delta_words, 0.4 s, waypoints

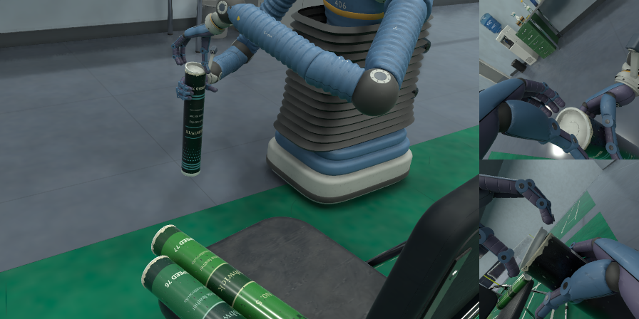R -81 579 1436, 38 -7 -92, -92 4 -38, 64, tips 10 4 144, 22 85 141, 7 81 142, -9 86 137. L -107 505 1453, -11 99 6, 88 12 -46, 78, tips 15 5 142, 23 -88 142, 6 -88 142, -10 -89 138. Camera 1080, 3 50 86, 100 -7 0

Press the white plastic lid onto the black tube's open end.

R right 0 tipaway 0 close 15t501509501i499490499m500498500r500499500 L right 1 up 16 open 1t500501500i500500500m500500500r500500500
